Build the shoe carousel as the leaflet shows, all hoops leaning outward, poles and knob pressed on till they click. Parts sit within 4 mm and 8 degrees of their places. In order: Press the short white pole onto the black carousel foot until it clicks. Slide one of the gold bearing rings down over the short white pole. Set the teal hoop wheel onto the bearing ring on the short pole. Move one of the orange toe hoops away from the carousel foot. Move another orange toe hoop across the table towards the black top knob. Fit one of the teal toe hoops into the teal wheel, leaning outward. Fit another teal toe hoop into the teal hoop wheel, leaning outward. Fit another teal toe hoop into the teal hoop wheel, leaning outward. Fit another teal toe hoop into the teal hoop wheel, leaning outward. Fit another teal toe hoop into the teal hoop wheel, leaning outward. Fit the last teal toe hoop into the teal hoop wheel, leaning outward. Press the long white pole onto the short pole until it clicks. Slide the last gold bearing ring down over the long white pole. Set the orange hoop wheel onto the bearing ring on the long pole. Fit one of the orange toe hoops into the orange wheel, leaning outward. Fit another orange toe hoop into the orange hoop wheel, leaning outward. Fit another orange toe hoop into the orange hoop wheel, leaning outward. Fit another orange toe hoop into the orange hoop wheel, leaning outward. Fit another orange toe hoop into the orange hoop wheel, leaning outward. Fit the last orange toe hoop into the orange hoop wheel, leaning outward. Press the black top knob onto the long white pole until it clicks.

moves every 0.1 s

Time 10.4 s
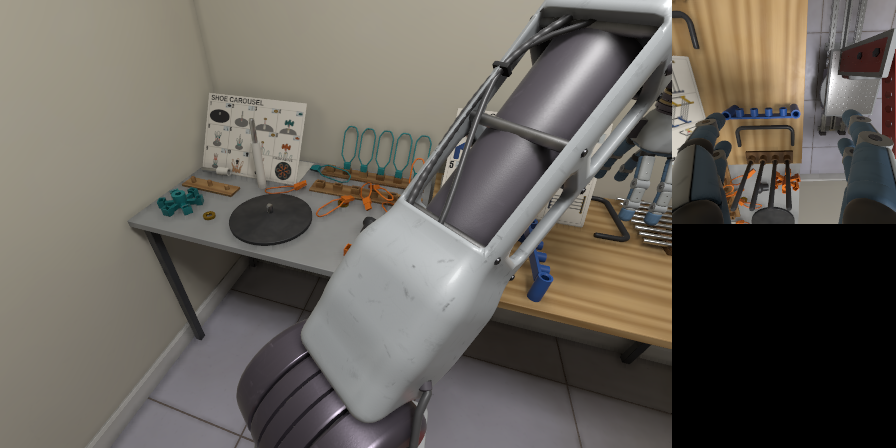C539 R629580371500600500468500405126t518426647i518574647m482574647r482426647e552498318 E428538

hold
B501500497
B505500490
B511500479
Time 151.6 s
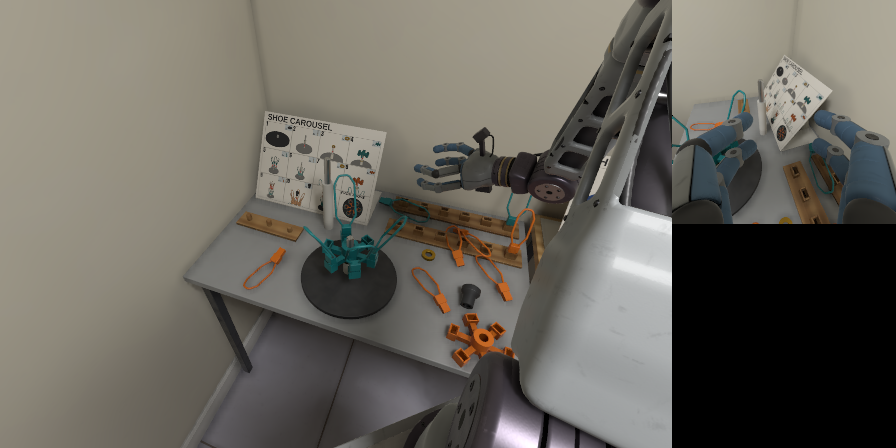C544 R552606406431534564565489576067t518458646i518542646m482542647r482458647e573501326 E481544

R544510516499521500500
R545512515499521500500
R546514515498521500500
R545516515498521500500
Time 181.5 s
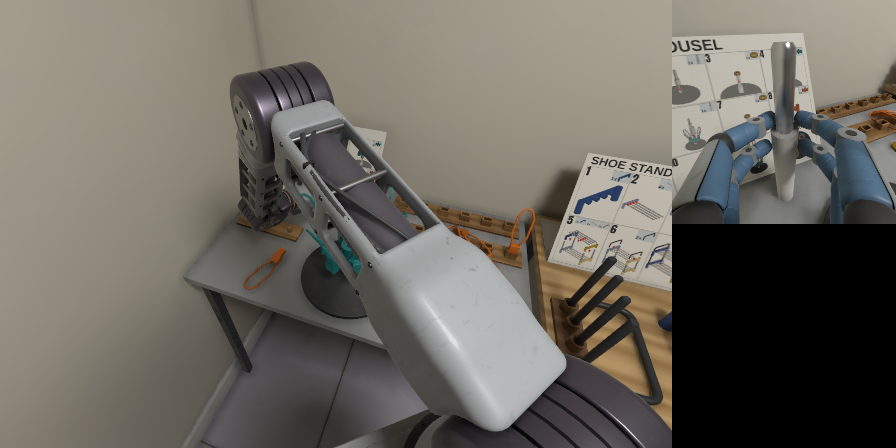C544 R489642435562527574577500436018t519485647i518519646m482523647r482477647e478545345 E481544

Rt500501500i500496501
Rt500499500i500495500
Rt500502499i500498499m500498499r500501499
Rt500522490i500474487m500472489r500528489
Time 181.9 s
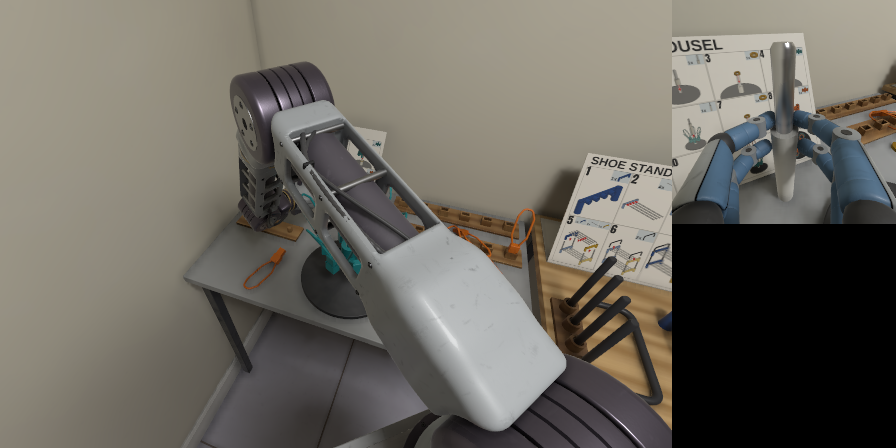C544 R489642435562527574577500436013t519486647i518516647m482522646r482478646e478545345 E481544

Rt500538476i500454466m500451469r500549469
Rt500544463i500445446m500442449r500557450
Rt499541465i500446448r500555451
Rt499539467m500442449r500554452
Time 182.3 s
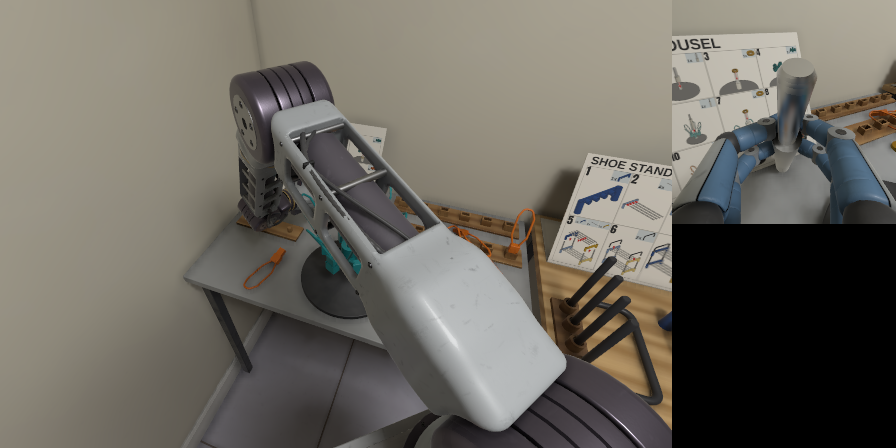C545 R489642435562527574577500436000t519499641i518506641m482522645r482483644e478545345 E481544

Rt499531473i500455457r500553455
Rt499528478i500458464m500445457r500550463
Rt500521486i500468478m500456475r500538478
Rt500508496i500487494m500483494r500515495
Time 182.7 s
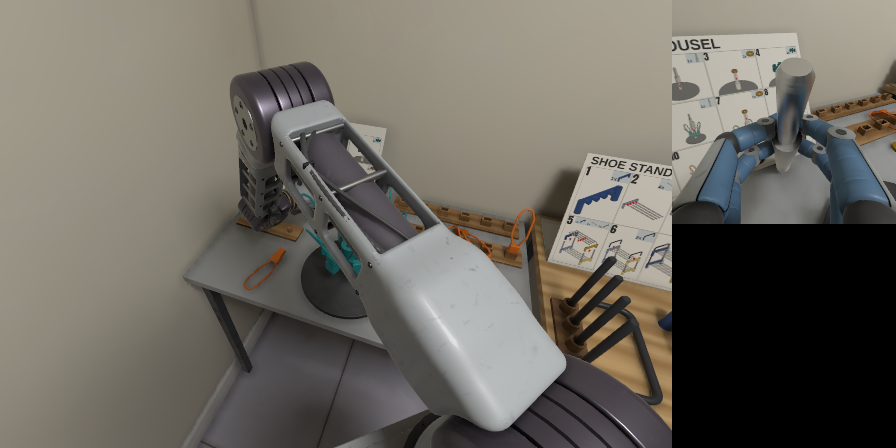C545 R489642435562527574577500436000t519497642i518506642m482522646r482482645e478545345 E481544

Rt500501499i500499500m500499500r500501500
Rt500501499i500500499m500501500r500501500
Rt500501498i500500499r500501499
Rt500501499r500501499
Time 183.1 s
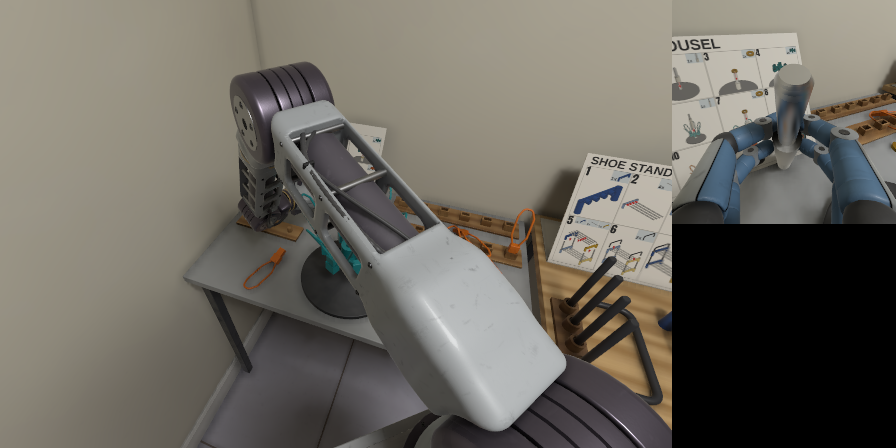C545 R489642435562527574577500436000t519495642i518508642m482525646r482480645e478545345 E481544

Rt500499499i500501499m500501499r500498499
Rt500490502i500509502m500506500r500493500
Rt499482503i500515503m500511500r500487501
Rt499480504i500517504m500511501r500487502
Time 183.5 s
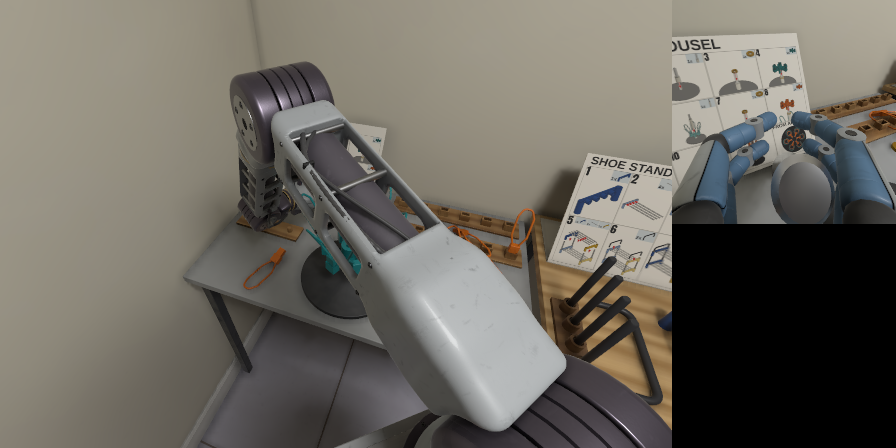C544 R489642435562527574577500436014t519485644i518516644m482530646r482474645e478545345 E481544

Rt500486502i500513502m500506500r500492501
Rt500493501i500508501m500501500r500498500
R499500499t500497501m500498500r500501500
R494497493m500497500r500502500
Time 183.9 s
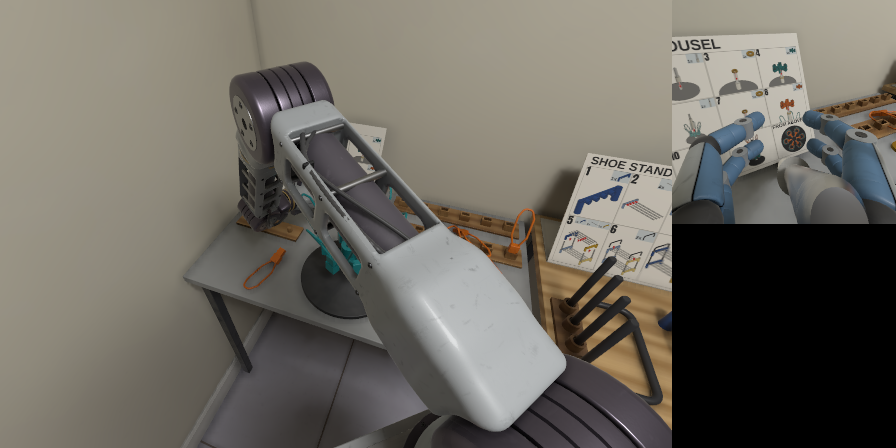C545 R489642435562527574577500436042t519471647i518529646m482535647r482467646e478545345 E481544

R488494486t500499500m500497500r500503500
R483492480m500497500
R483493478m500497500
R485493481
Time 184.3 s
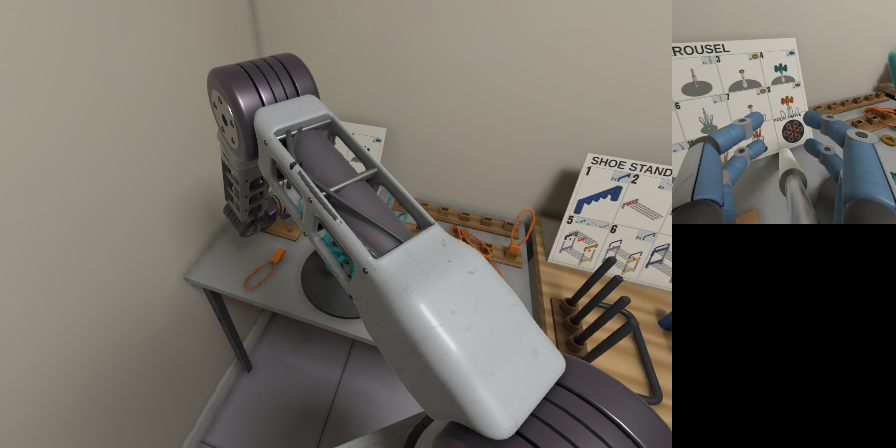C544 R482639427561527574577500436043t519470646i518529646m482531647r482469646e474542340 E481544

R489495486
R493497492
hold
hold
